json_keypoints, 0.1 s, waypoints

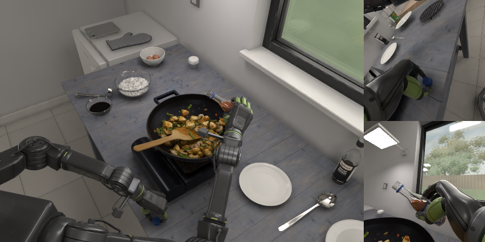R 640 -485 297, 88 23 -40, 47 -43 77, 38, tips 15 16 124, 20 69 125, 4 68 126, -13 68 122, -27 63 109. L 306 -283 15, 0 0 -100, -2 100 0, 14, tips 15 -27 124, 15 -68 125, 7 -45 62, -10 -43 56, -22 -41 51. Camera -163 -491 984, 70 16 -69, 22 -98 -1
{"right": {"points": [534.1, -513.3, 345.0, 626.7, -472.6, 274.2, 653.8, -497.7, 318.9], "thumb": [15.4, 15.6, 124.4], "index": [20.3, 68.7, 125.3], "middle": [4.0, 68.2, 125.6], "ring": [-12.7, 67.7, 121.8], "little": [-27.3, 63.0, 109.2]}, "left": {"points": [306.3, -283.5, 134.6, 305.8, -265.8, 14.7, 306.5, -300.2, 14.5], "thumb": [15.1, -27.0, 124.2], "index": [15.0, -67.6, 124.9], "middle": [6.8, -45.2, 62.3], "ring": [-10.1, -42.8, 56.2], "little": [-21.8, -41.4, 51.0]}}

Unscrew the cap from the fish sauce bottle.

{"right": {"points": [537.7, -512.5, 342.5, 633.8, -479.2, 275.1, 654.0, -495.7, 309.8], "thumb": [17.4, 56.9, 111.2], "index": [19.5, 46.3, 117.6], "middle": [4.1, 53.2, 118.6], "ring": [-12.2, 62.1, 120.1], "little": [-27.3, 62.9, 109.1]}, "left": {"points": [306.2, -283.9, 144.9, 305.6, -254.8, 25.0, 306.6, -312.0, 24.8], "thumb": [15.1, -11.6, 123.2], "index": [15.0, -82.6, 124.8], "middle": [6.8, -44.2, 69.5], "ring": [-10.0, -40.7, 62.4], "little": [-20.9, -39.3, 55.1]}}
